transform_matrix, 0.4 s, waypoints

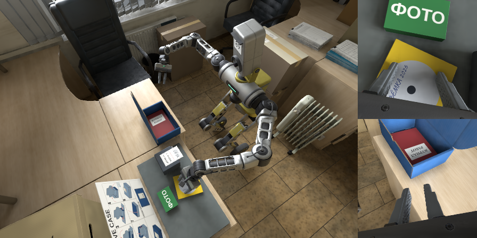R 436 -340 908, 47 57 -67, 88 -35 32, 24. L 639 311 787, 45 -1 -89, -2 -100 0, 67. Base. Camera 723 488 1806, -23 -47 -85, -87 49 -4
right matrix: 0.053 0.879 0.474 0.436 0.742 -0.352 0.570 -0.340 0.668 0.321 -0.671 0.908; gripper: 0.024
left matrix: 0.894 -0.025 0.448 0.639 -0.022 -1.000 -0.011 0.311 0.448 0.000 -0.894 0.787; gripper: 0.067
base: 0.000 0.000 0.000

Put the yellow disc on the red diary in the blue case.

right matrix: 0.051 0.880 0.472 0.437 0.744 -0.349 0.570 -0.339 0.666 0.322 -0.673 0.908
left matrix: 0.880 0.208 0.427 0.574 0.187 -0.978 0.090 0.318 0.437 0.000 -0.900 0.777
base: 0.000 0.000 0.001
